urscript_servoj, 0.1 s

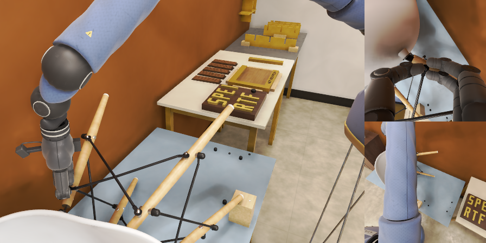R joints 115 1 -146 76 -43 28 -120, 960 -42 358, 12 -7 -99, 28 -95 10, 2, tips 0 -13 159, 15 11 160, -15 12 161. Torso joints 748. Base. Camera 686 528 889, -5 -86 -51, -100 6 0
servoj([2.0027, 0.0261, -2.5482, 1.3184, -0.7427, 0.4919, -2.0942])
rq_move(251)
set_thumb([0.000, -0.013, 0.159])
set_index([0.015, 0.011, 0.160])
set_middle([-0.015, 0.012, 0.161])
set_torso([0.748])
set_base([0.000, 0.000, 0.0000])

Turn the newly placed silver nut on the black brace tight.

servoj([1.9958, 0.0431, -2.5244, 1.3203, -0.7569, 0.4778, -2.1606])
rq_move(255)
set_thumb([0.000, -0.014, 0.158])
set_index([0.015, 0.006, 0.160])
set_middle([-0.015, 0.012, 0.160])
set_base([0.000, 0.000, -0.0005])
